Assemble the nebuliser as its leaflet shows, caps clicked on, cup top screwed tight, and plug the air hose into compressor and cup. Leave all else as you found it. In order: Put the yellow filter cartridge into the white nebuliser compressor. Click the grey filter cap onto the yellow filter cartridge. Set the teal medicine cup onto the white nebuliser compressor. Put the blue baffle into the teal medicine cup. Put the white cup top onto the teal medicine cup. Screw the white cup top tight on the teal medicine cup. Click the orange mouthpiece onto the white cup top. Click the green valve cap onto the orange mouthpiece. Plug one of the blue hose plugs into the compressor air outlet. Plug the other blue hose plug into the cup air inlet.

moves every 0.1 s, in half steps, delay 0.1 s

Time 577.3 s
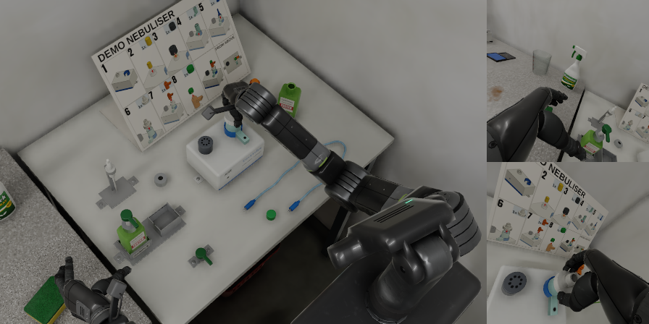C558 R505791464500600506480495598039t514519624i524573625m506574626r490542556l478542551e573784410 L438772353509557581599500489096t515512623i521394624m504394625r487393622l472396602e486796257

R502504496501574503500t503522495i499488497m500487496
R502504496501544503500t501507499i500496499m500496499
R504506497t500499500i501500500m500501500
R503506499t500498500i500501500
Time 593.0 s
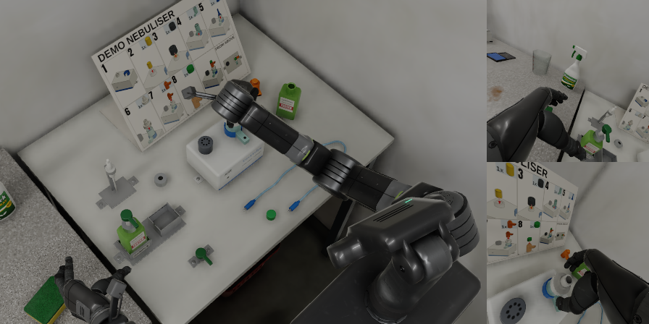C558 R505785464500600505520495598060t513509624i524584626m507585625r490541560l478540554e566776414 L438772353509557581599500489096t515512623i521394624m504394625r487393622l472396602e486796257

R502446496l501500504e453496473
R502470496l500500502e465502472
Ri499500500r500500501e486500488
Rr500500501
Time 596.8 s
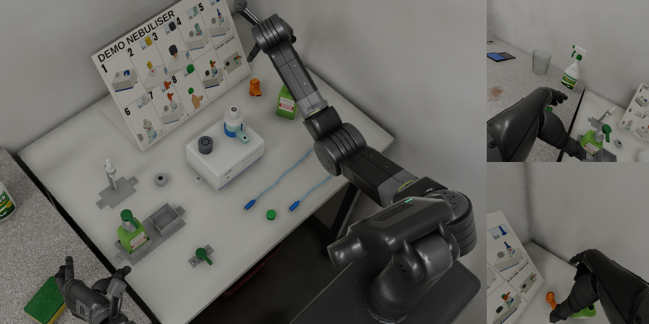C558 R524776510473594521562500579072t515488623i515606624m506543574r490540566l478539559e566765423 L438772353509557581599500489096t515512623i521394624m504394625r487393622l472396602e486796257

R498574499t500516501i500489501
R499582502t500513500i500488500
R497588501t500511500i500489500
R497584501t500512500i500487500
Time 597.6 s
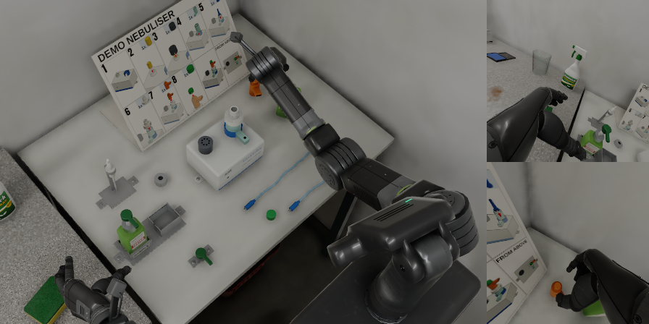C558 R523805511473594521562500578030t515515624i515576625m506543574r490540566l478539559e567773418 L438772353509557581599500489096t515512623i521394624m504394625r487393622l472396602e486796257

Rt500503500
R503498499t500499500i499500500
Rt500507499i500493499r500500499
R502504501500502500500t500504500i500495500r499500500
R498518504500506500500t500505500r500500501
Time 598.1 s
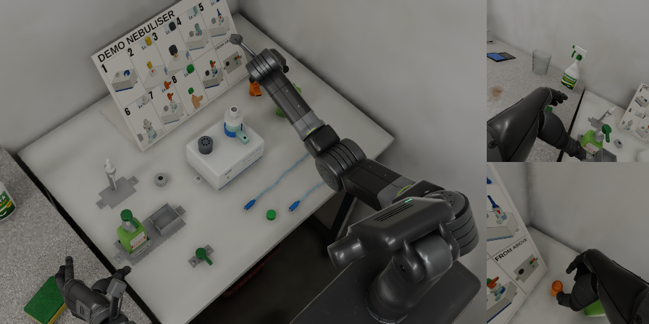C558 R523805511473594521562500578023t515520624i515572625m506543574r490540566l478539559e567773418 L438772353509557581599500489096t515512623i521394624m504394625r487393622l472396602e486796257

R495532504500506500500t500503500i500498500r500500501
R495534504500504500500t500505499i500494499r500500499
R495530504t500501500i500498500r500500499
R496526503t500503500i500497500r500501500
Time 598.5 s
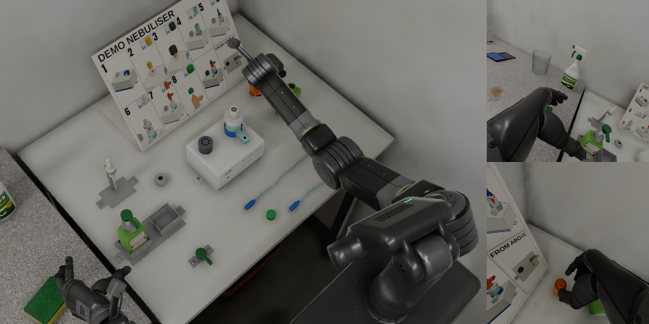C558 R522812512474594522565500576015t515525624i515567625m506543574r490540566l478539559e566771418 L438772353509557581599500489096t515512623i521394624m504394625r487393622l472396602e486796257

R499520502t500503501i500497501r500500501
R500510500
Rt500504500i500496500
Rt500505500i500494500
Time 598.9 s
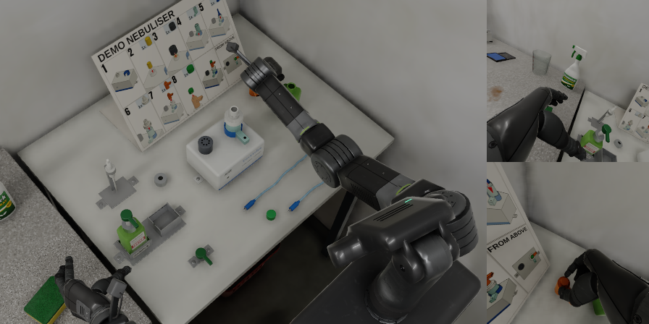C558 R522815513474594522565500576011t515528625i516565626m506543574r490540566l478539559e565770418 L438772353509557581599500489096t515512623i521394624m504394625r487393622l472396602e486796257

Rt500505500i500494500
Rt500505500i501494500
R501486498t500504498i501494498r500500499
R502462496t501512496i502488495m500500498r500500497l501500498
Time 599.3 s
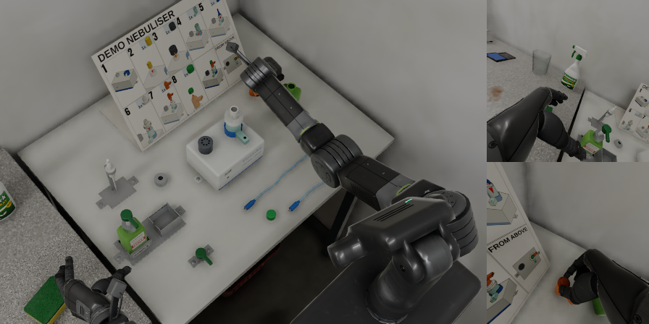C558 R521815513474594522565500576006t515531625i516561626m506543574r490540566l478539559e565770418 L438772353509557581599500489096t515512623i521394624m504394625r487393622l472396602e486796257

R501442494499490502500t502519493i503481492m500500497
R499432488500472500500t502521493m500500497r500500497l501500497
R499428484500454500500i503481493m500500497r500500497
R499424481500446500500m500500497r500500497l500500498
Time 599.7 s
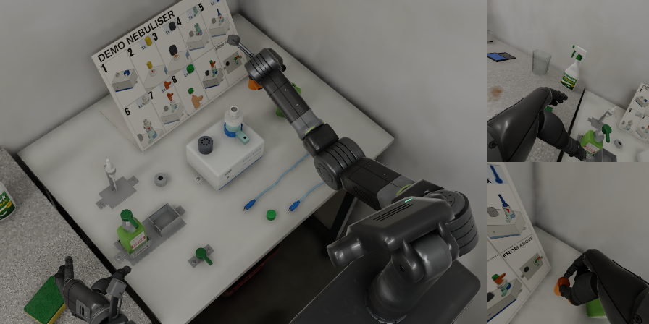C558 R521804511472594519555500583005t515532624i516560625m506543571r490540563l479539557e567772418 L438772353509557581599500489096t515512623i521394624m504394625r487393622l472396602e486796257

R497424480500444500500m500500497r500500497l500500498
R495424479500442500500i503480492m500500497r500500497l500500498
R493422478499442502500
R493422478499442502500m500500497r500501497l500501498
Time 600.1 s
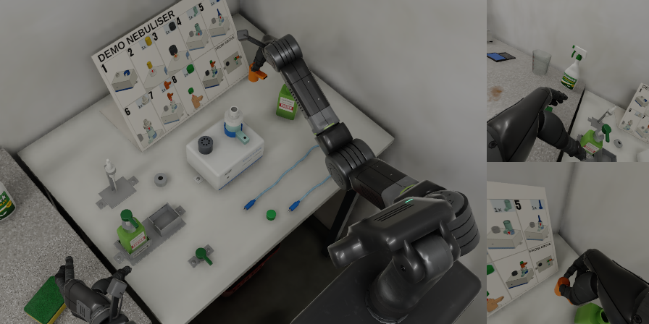C558 R520790507467594507519500598004t515532624i515560626m506544567r490540560l479540554e573775419 L438772353509557581599500489096t515512623i521394624m504394625r487393622l472396602e486796257

R493426478500444500500
R493432478502442501500m500500497l500501498
R493440478499444502500
R492444476499444502500m500501498r500501499l500501499
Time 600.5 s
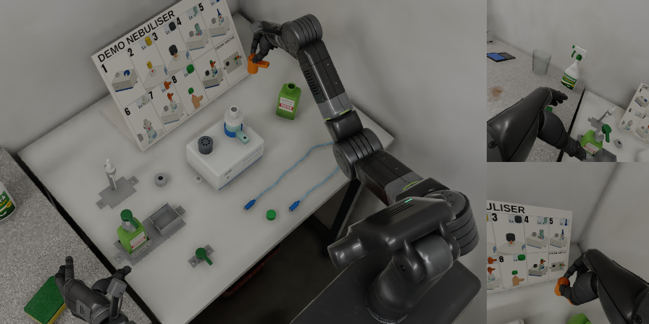C558 R518776502467594494480499598004t515532624i515560626m506544564r490541557l478541552e577770424 L438772353509557581599500489096t515512623i521394624m504394625r487393622l472396602e486796257

R489446469500442500500
R486448459500442500500
R482454445500444500500r499502499
R477468436500444500500
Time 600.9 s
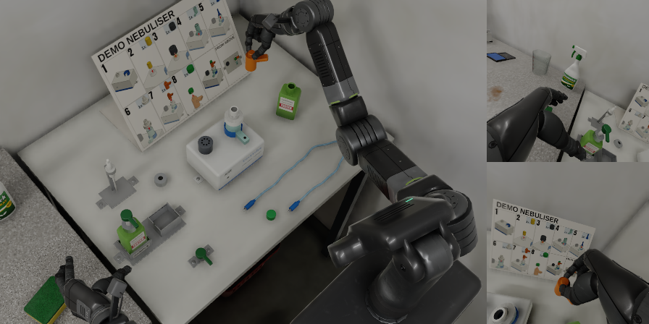C558 R516765495472594481443500582005t515532624i515560626m506545563r490542556l478542551e578763429 L438772353509557581599500489096t515512623i521394624m504394625r487393622l472396602e486796257

R474484430500442500500
R476494431499444502500
R475500428499444502500
R474502425500444500500
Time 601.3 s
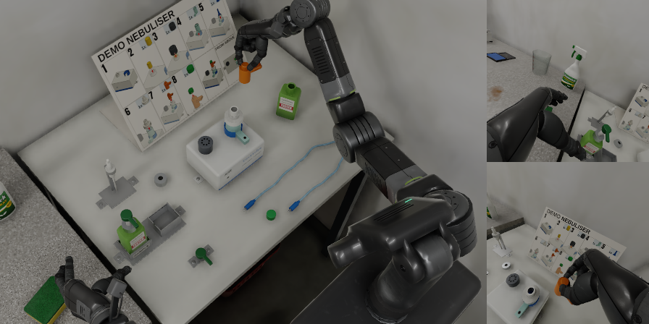C558 R511763481481594472416499555005t515532624i515560626m506545563r490543556l478542551e576761429 L438772353509557581599500489096t515512623i521394624m504394625r487393622l472396602e486796257

R475506428498446499500
R479510441498450499500
R485518456500462500500
R490528472500480500500
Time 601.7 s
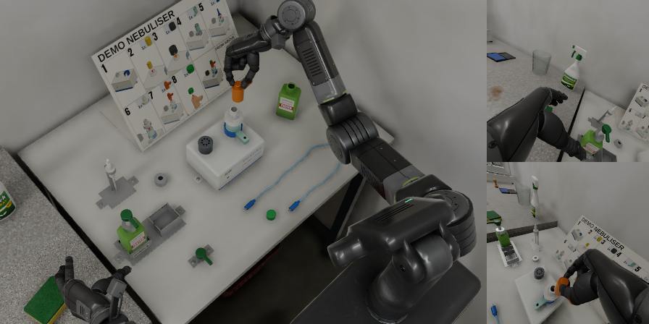C558 R507765468493594467402500521005t515532624i515560626m506545563r490543556l478542551e572761428 L438772353509557581599500489096t515512623i521394624m504394625r487393622l472396602e486796257

R498530483
hold
R502502496
hold
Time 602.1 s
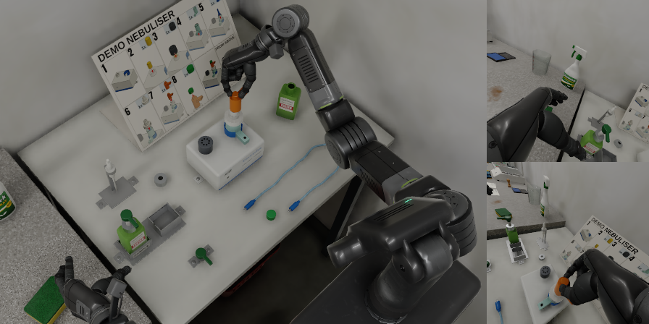C558 R506769465495594466401500516005t515532624i515560626m506545563r490543556l478542551e572763426 L438772353509557581599500489096t515512623i521394624m504394625r487393622l472396602e486796257

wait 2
R503498499501506503500
R503500499500512504500
R503502499500514504500
R503502499501514503500
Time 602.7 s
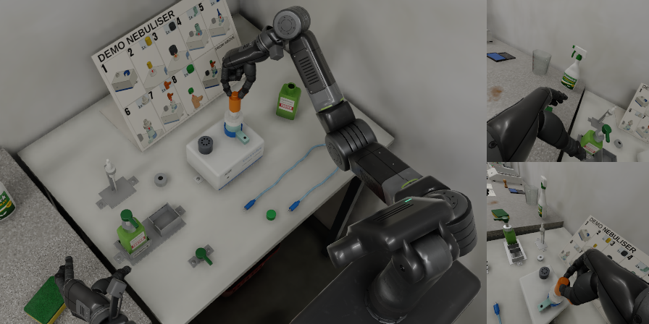C558 R506770465492594467402499520005t515532624i515560626m506545563r490543556l478542551e572765426 L438772353509557581599500489096t515512623i521394624m504394625r487393622l472396602e486796257

R503510499
R502516496
R501520498
R501518498
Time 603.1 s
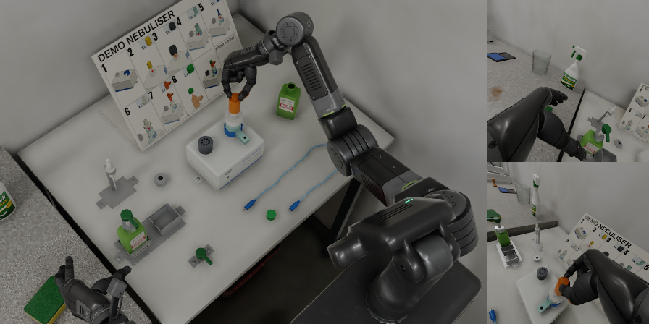C558 R506772465489594468403498526005t515532624i515560626m506545563r490543556l478542551e574768424 L438772353509557581599500489096t515512623i521394624m504394625r487393622l472396602e486796257

hold
R501512498
hold
hold
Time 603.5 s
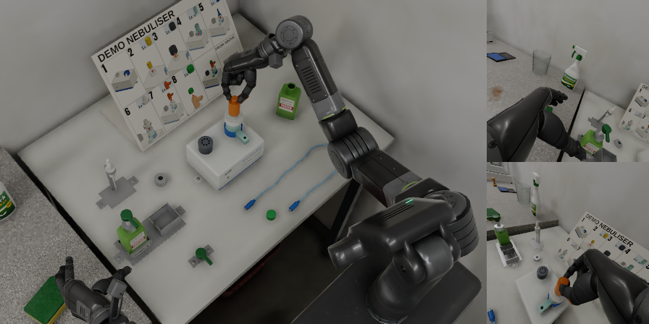C558 R505774465489594468403497526005t516533624i515560626m506545563r490543556l478542551e574769424 L438772353509557581599500489096t515512623i521394624m504394625r487393622l472396602e486796257

R501512498t502523491i505476489
R501518498t504536482i508464479m500500501r500500501
R503522499t505542477i509459473
R503526499t505543476i510458472m500500499
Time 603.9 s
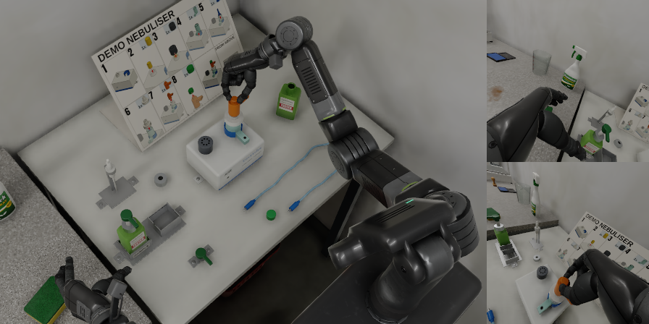C558 R505774465488594468403497526004t516533624i516560626m506545563r490543556l478542551e574769424 L438772353509557581599500489096t515512623i521394624m504394625r487393622l472396602e486796257

Ri510457472m500500499r500500499
Rt504540477i510456471
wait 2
R500506500t502522491i505475490
R500496500t500499500i500499500
